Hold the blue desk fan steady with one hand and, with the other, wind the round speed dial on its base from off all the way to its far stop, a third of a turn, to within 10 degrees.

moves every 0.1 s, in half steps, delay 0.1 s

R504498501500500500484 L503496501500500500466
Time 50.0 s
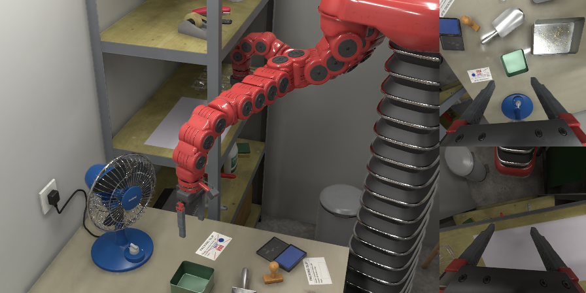C532 R524758735500600500445500417080e567696714 L483758554500600500444500417080e515676591

R509502501500498506500 L500494500507498502500
R519510500499496517500 L491486497514496506500
R521506475499494525500 L481478493522492510500
R513490433499492532500 L477470493524492511500
R500474399502492533500 L477464493525490513500
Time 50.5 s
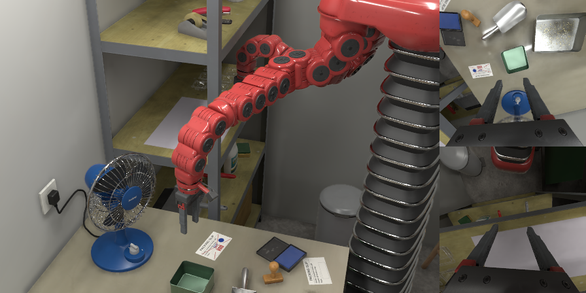C532 R525759734491600499447494415064e571697709 L481757554497600507446505416046e515674586

R491460377501490535500 L477464494523490514500
R487454372501490535500e557528388 L480464498521490514500
R485448371499488536500e561530399 L480464502519490515500
R484442369499486538500e564530409 L483462507519492515500
R482438367497484539500e569504412 L486460510517492514500
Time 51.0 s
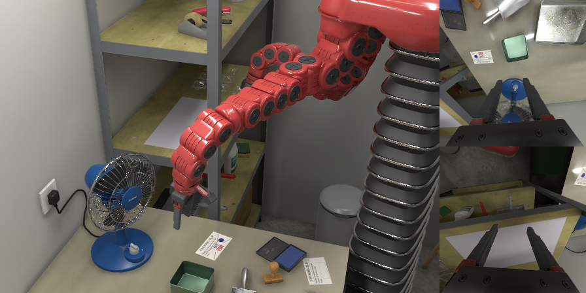C532 R523752710468595497455482412064e583699686 L475751553488597521451513414046e519671572

R484438367497484537500e572496415 L489458512515494514500e522482470
R484438367497484537500e572500427 L490460514514496512500e515480481
R484436367495484537500e570504434 L489460518512498511500
R484436367495484537500 L487460519512498511500
R482434367495482537500e562508449 L484460517509498510500
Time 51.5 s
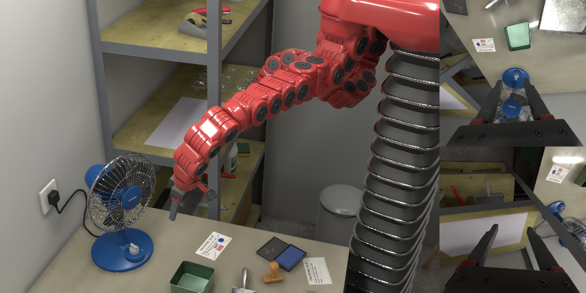C532 R520740684446583490471471409064e596700670 L472743555479593530453518414046e523665566

R482434367495480537500e554512458 L484460517509500510500e506516498
R476430369493480540500 L485460519507502508500e503522503
R476430369491480538500e542508468 L486462523506504506500e501516504
R470428371492478540500e528514475 L488466529506506506500
R467426374491478538500e515520481 L486464529504508507500
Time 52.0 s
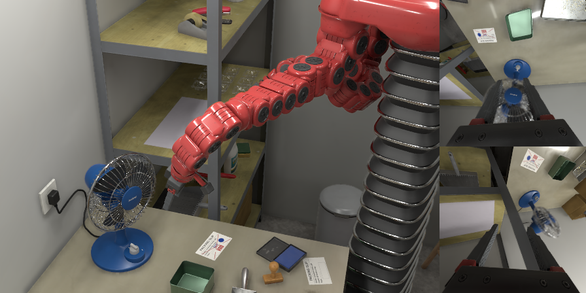C532 R515727658429567479491462408064e607701662 L468736558474590535451519415046e524666566

R459420381492478540500 L484462528504508507500
R453412389492482540500 L481462527502510508500e485458505
R444406400492484542500 L480464529502508508500e483444505
R438398408494486542500e467492489 L478462530500508508500e485448507
R433392420494490542500e469494495 L479466534500508508500e491448505
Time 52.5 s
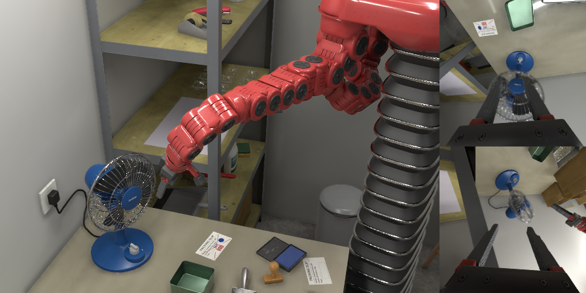C532 R506711636417545467514459410064e608702658 L464729563472588538446518418046e522662567

R429392426493492540500 L478466532499508509500e495454504
R425388433493492540500 L479462534499506511500e506462500
R423386442493494540500 L479466534500504513500e513472502
R423386447495494539500 L477464532502502518500e522490497
R424386450495496539500 L475466533503502524500e534518494
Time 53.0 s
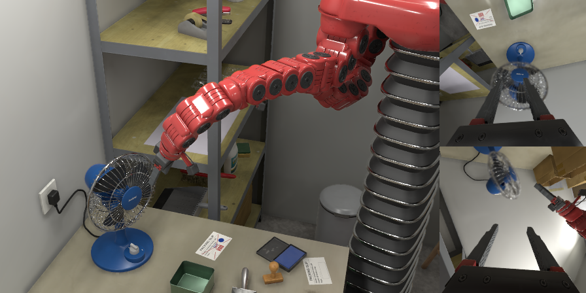C532 R491689621410521461529461412064e597699657 L458723569468586539441514421046e521651568

R420382452495496539500e433488514 L472464532505502530500e546546488
R422388451495496537500e398472521 L471462536508504533500e550572491
R420386452495496539500 L471458536509504535500
R421386453495496537500 L471454536509504537500
R435410466497496530500 L476462530509504531500
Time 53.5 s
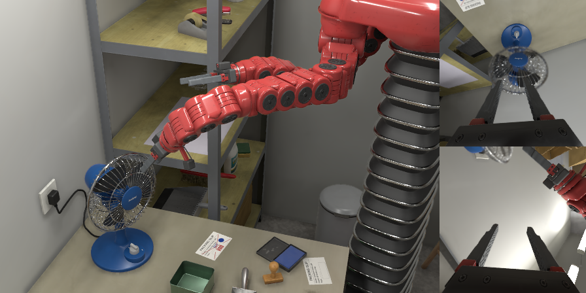C532 R475667610409497460539468414064e579695659 L452717575453578542438505422046e529657567

R461440481 Le511544501
L496486508
L501490504501500504500
hold
R503496503 L504496501
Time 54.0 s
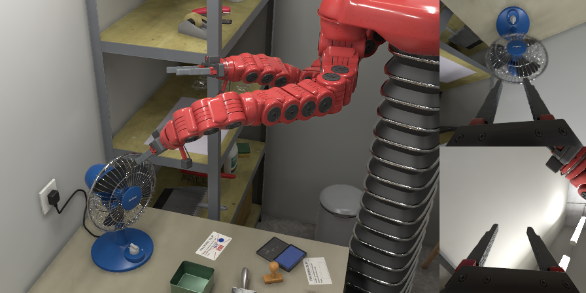C532 R468658606410486458544471415064e568690660 L449713578446571545436500423046e533665567

hold
hold
R503496503 L504496501
R506494505 L507496502
hold
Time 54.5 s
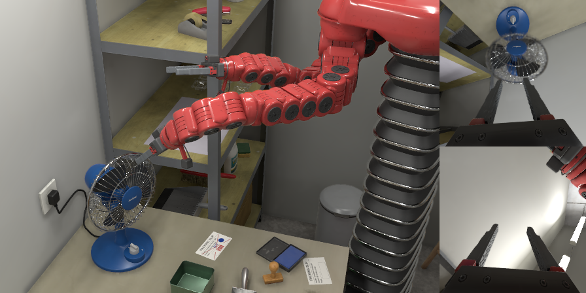C532 R468658607410486458544471415064e567690660 L449713578445571545436500423046e533665567

hold
hold
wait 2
R503502503 L504500501
R505508503e496512499 L504508501e495510497
R505518503e496522499 L504516501e497522499
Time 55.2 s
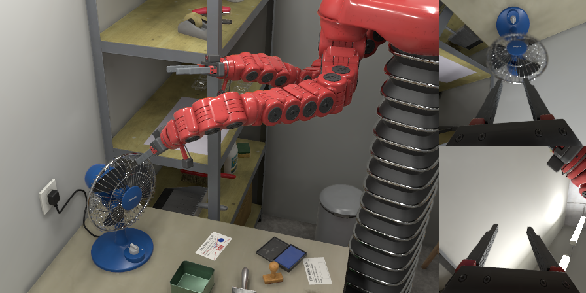C532 R468658607410486458544471415064e568690660 L450713578445571545436500423046e533665567

R504528501e496532499 L504528501e496532499
R504536501e497538499 L503536501e496542499
R503546501e497546499 L504546501e498550501
R504554501e498554501 L504554501e496556501
R504564501e498562501 L504564501e496564499
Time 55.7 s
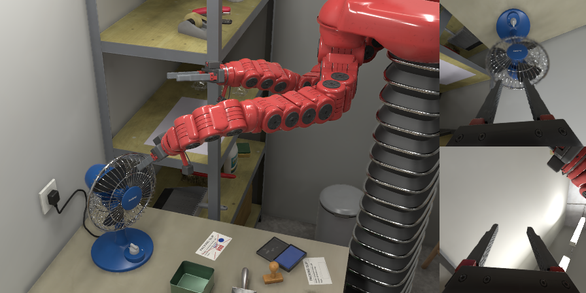C532 R468664607410486458544471415064e568696660 L450719578445571545436500423046e533672567

R506562500e498564501 L504562501e496564499
R504562501e497564499 L503560501e496564499
R503558501e496562499 L503558501e497562499
R504560501e497562499 L504560501e497562499
R504558501e497560499 L505560503e497562499
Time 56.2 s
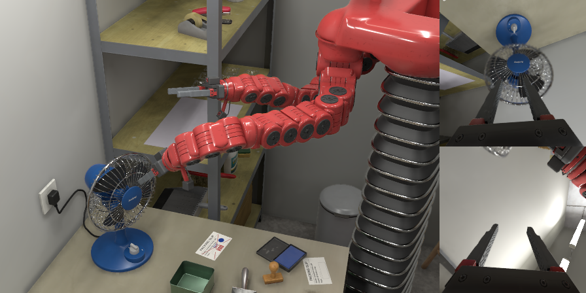C532 R468677607410486458544471415064e568709660 L450732578445571545436500423046e533684567

R504552501e497554499 L504552501e497556499
R504548501e497550499 L503548501e496552499
R504546501e498548501 L503546501e496548499
R504550501e498552501 L503550501e496554499
R504552501e496556501 L505552503e497556499
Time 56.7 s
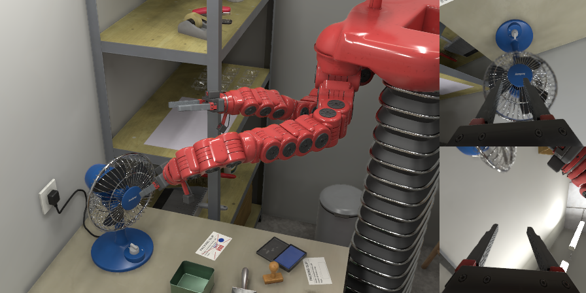C532 R468688607410486458544471415064e568720660 L450743578445571545436500423046e533695567

R504556501e496558499 L504554501e497560499
R503558501e496560499 L504556501e497562499
R503556501e496560501 L504556501e497560499
R503556501e497560499 L503558501e496560499
R504554501e498556501 L503556501e496558499
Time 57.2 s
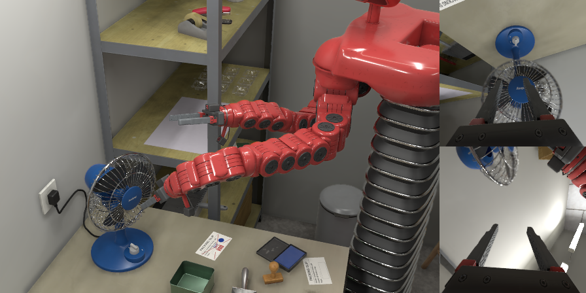C532 R468700607410486458544471415064e568731660 L450755578445571545436500423046e533707567

R504556501e498558501 L503556501e496558499
R505554503e498558501 L504554501e497558499
R504558501e497562499 L504558501e497562499
R504558501e497562499 L504558501e497562499
R504560501e497562499 L503558501e496562499
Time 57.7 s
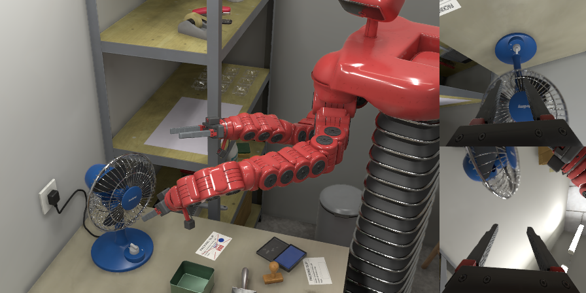C532 R468711607410486458544471415064e568743660 L450767578445571545436500423046e533718567

R504554501e498556501 L503554501e496558499
R504554501e498558501 L503554501e496560499
R503556501e496560501 L503556501e497562499
R503560501e496564501 L503560501e497564499
R503560501e496562501 L503560501e497562499
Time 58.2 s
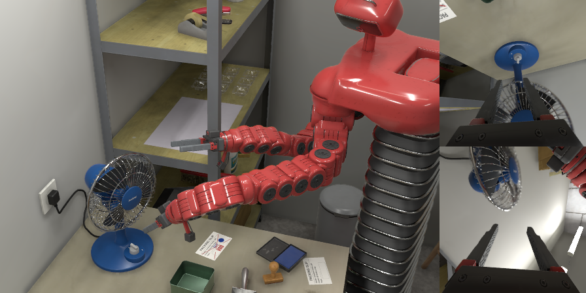C532 R469723607410486458544471415064e568755660 L450779578445571545436500423046e533730567

R504560501e498562501 L504560501e497564499
R504558501e497562499 L504558501e497562499
R503558501e497562499 L504558501e497562499
R503554501e496558499 L503554501e497558499
R503548501e496552499 L503546501e497554499
